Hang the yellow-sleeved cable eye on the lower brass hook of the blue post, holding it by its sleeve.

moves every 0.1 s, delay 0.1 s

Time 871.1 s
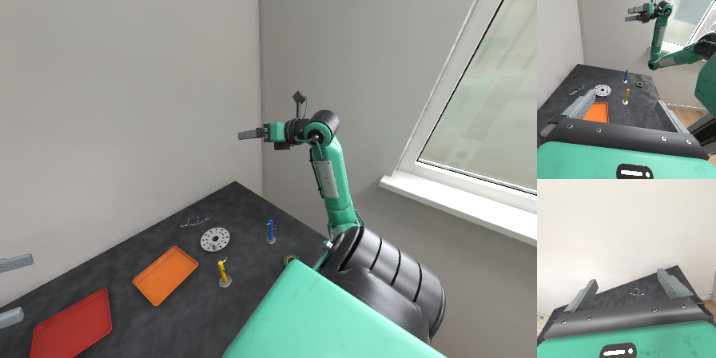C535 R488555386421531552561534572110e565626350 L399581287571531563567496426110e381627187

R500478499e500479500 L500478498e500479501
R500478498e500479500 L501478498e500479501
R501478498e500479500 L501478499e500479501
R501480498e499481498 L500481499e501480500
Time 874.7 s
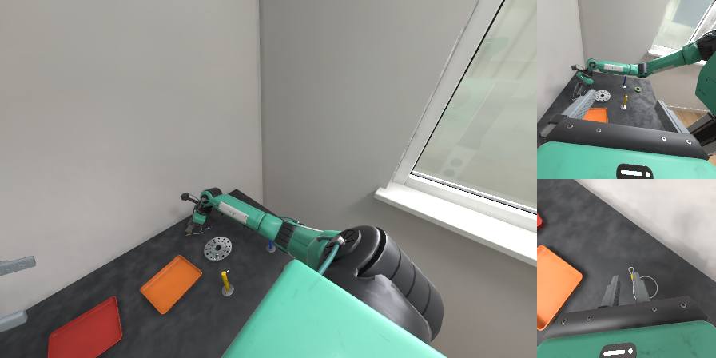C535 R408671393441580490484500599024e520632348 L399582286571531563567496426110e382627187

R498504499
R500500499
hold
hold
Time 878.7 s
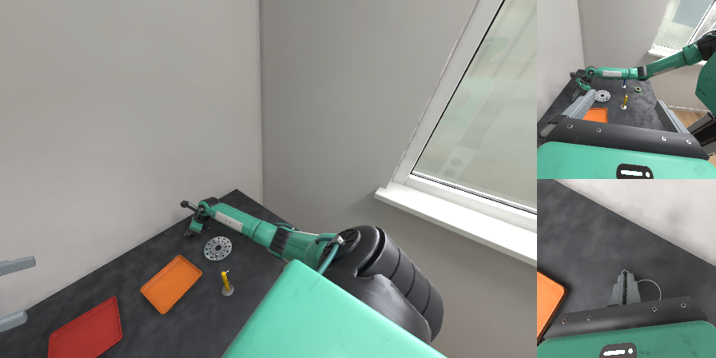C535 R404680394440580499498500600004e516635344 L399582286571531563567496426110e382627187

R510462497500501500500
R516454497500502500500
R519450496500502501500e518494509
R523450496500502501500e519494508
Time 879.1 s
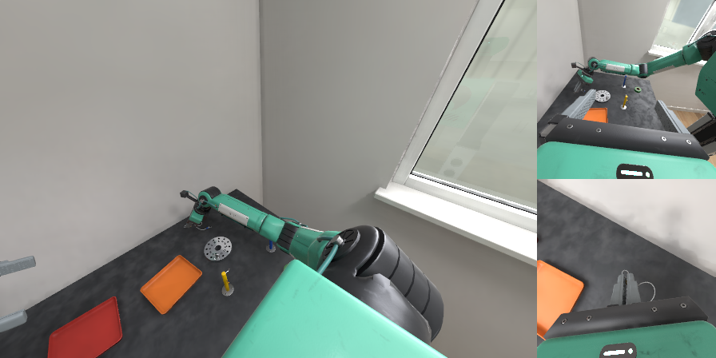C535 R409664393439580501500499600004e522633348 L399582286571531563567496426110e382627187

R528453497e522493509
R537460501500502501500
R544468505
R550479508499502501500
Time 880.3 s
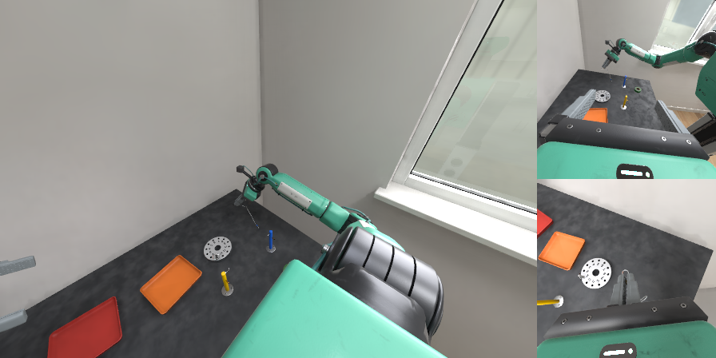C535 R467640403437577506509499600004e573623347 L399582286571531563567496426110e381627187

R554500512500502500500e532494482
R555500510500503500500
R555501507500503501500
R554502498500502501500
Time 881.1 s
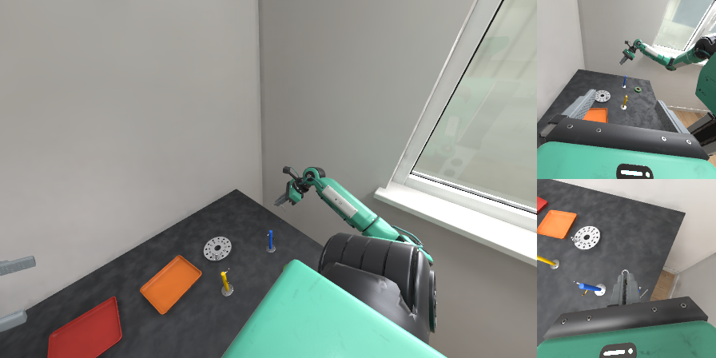C535 R511641401435576510515499599004e599623324 L398582286571531563567496426110e381627187

R525506450499502501500
R519509448499502501500
R515512449500502501500
R507517458500502501500
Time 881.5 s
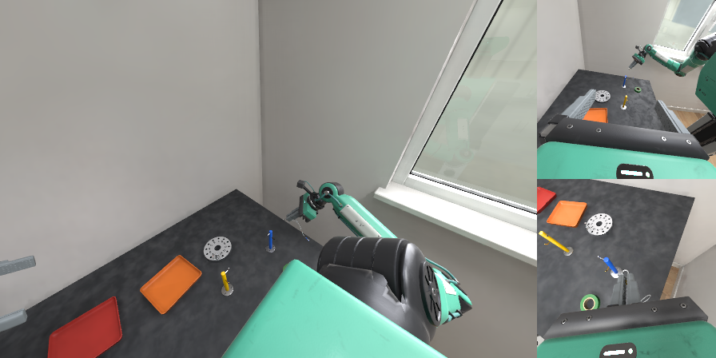C535 R521645381435575512518499598004e606627301 L398582287571531563567496426110e381627187

R498521469
R491521483
R489518495500501500500
R491513500
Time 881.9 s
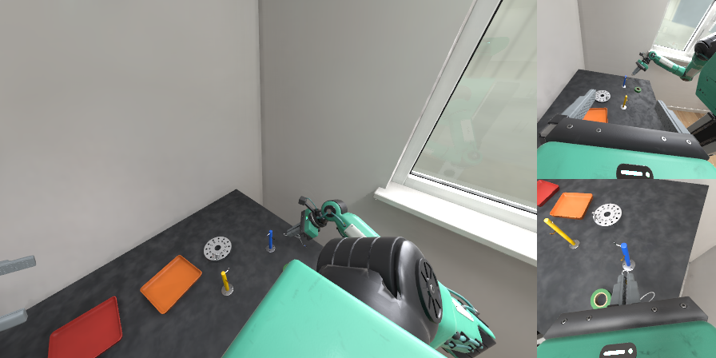C535 R520654370435575513519499598004e607630286 L398582287571531563567496426110e381627187

R494507500
R497503499
hold
hold
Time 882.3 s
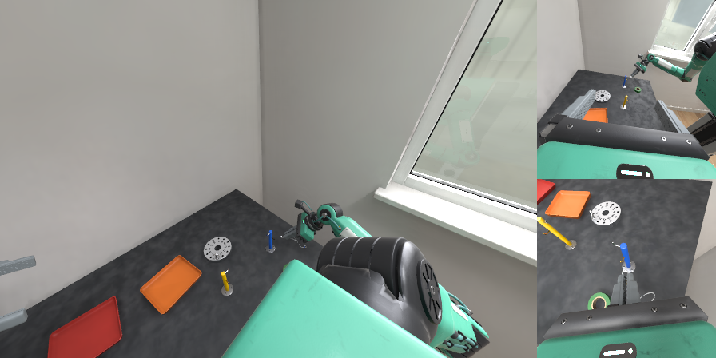C535 R517657370435575514520499598004e605632286 L398582287571531563567496426110e381627187

hold
hold
hold
R501498499500500501500
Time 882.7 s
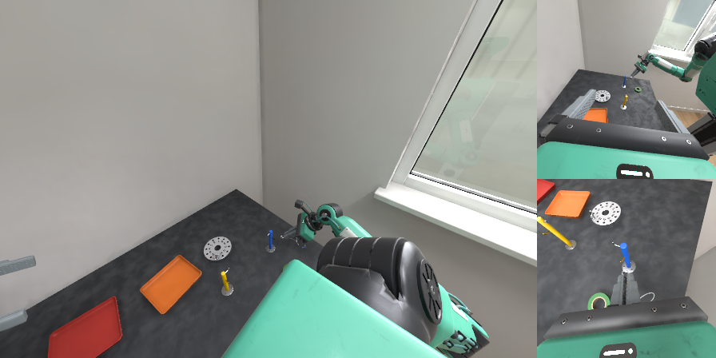C535 R517657370435575514520499598004e605632286 L398582287571531563567496426110e381627187

R500499499
R495500498500500504500
R489501498501500507500
R487502498502501509500
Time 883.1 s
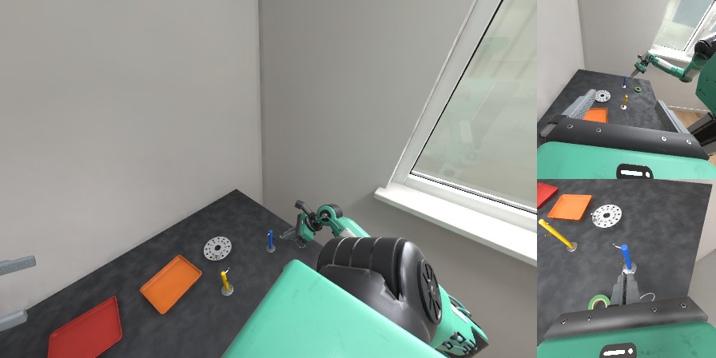C535 R516657370432572514520500598004e604633285 L398582287571531563567496426110e381627187

R487502498503501509500
R490502498502500507500
R493502498501500505500
R496502499501500505500
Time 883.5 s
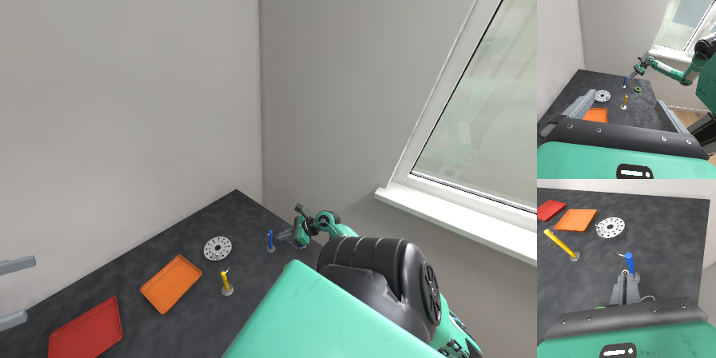C535 R511659370424563516521500598004e600637281 L398582287571531563567496426110e381627187

R498503499501500504500e491507493
R499504500501501504500e492506493
R499504500501501504500e494505495
R499503500501500504500e494505496
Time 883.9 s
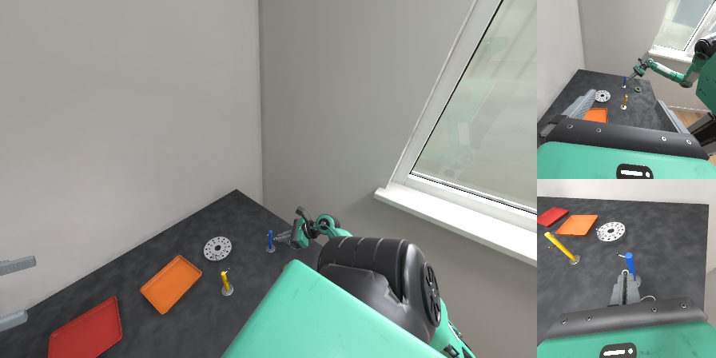C535 R510661370421558518522500598004e597640278 L398582287571531563567496426110e381627187

R498503501501500504500
R498502501501500503500
R499502500500500503500
hold
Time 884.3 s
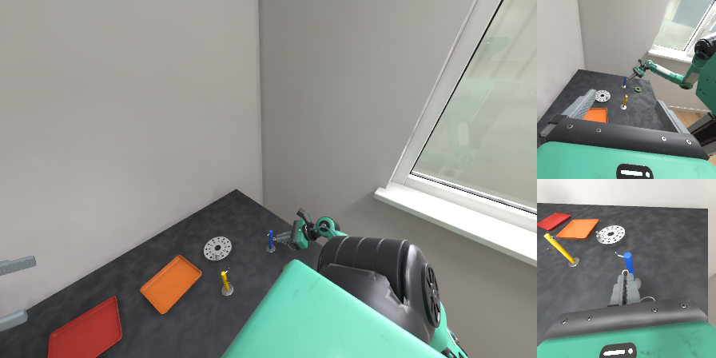C535 R509662371418554518521500598004e595642276 L398582287571531563567496426110e381627187

R500500499
R500499499
hold
hold
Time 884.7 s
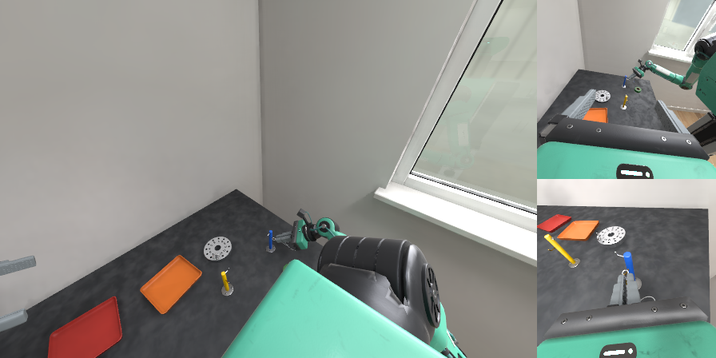C535 R509663371417553518522500598004e594642276 L398582287571531563567496426110e381627187

hold
R500499499501500500518
hold
R501499499500500500500
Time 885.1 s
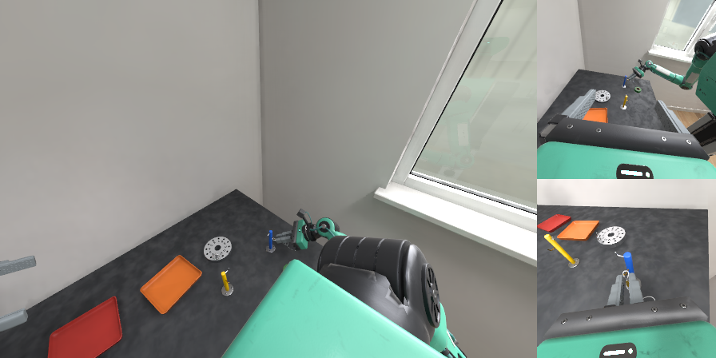C535 R509663371417553518522500598020e594642276 L398582287571531563567496426110e381627187

R501499499
R503497499
R507493498
R512489496500500498500
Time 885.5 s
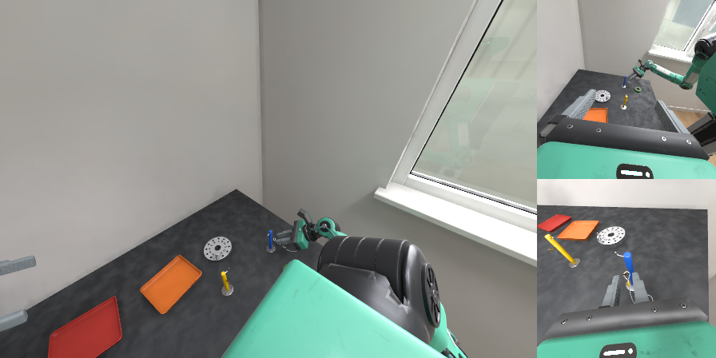C535 R510662371417553518522500598022e594642276 L398582287571531563567496426110e381627187

R517484495499500495500
R521480495498500491500
R525476494497500486500
R526474493496500483500
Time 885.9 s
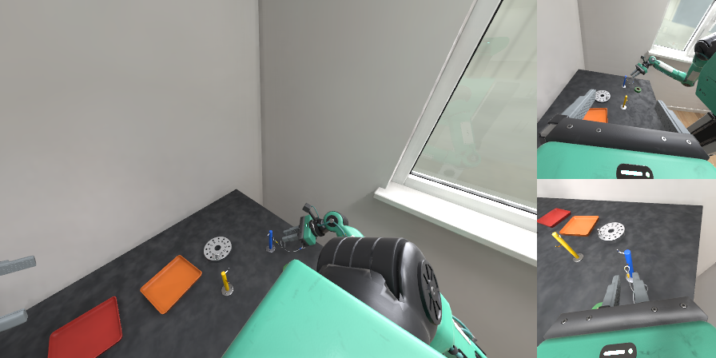C535 R517655369423561517522500598022e600637276 L398582287571531563567496426110e381627187

R526473493496500482500
R523476495497500484500
R518481496498500488500
R511488497498500492500
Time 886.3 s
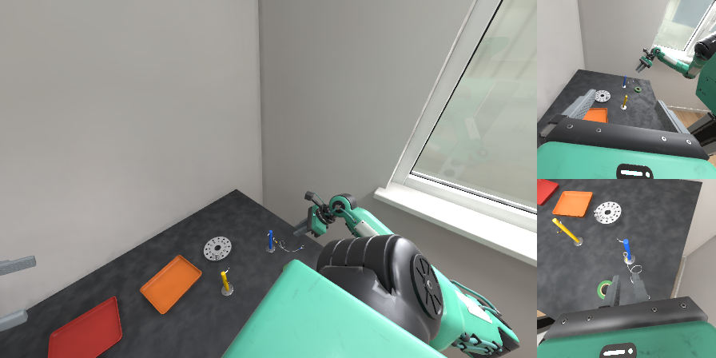C535 R527644367440579514522500598022e612624284 L398582287571531563567496426110e381627187

R505494498
hold
hold
hold
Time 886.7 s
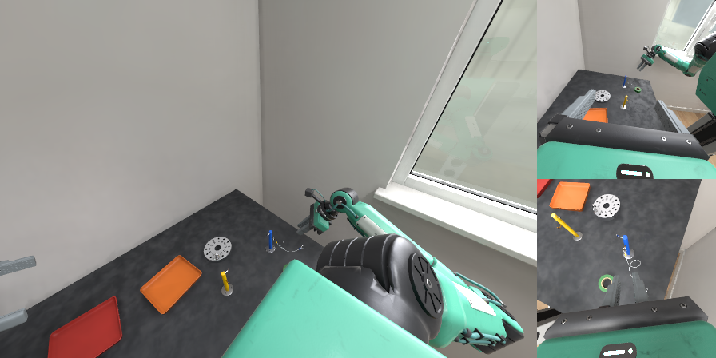C535 R529642366444582512522500598022e615621287 L398582287571531563567496426110e381627187

hold
hold
hold
hold
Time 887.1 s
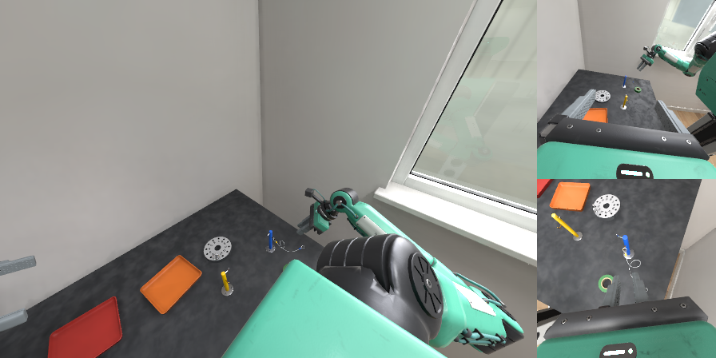C535 R529642366444582512522500598022e614621287 L398582287571531563567496426110e381627187

hold
hold
hold
hold
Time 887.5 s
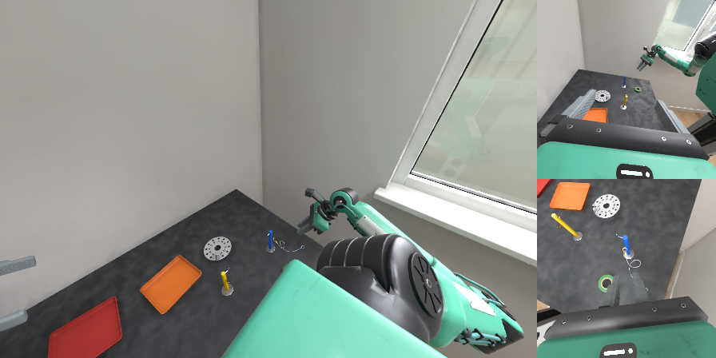C535 R529642366444582512522500598022e614621287 L398582287571531563567496426110e381627187

done
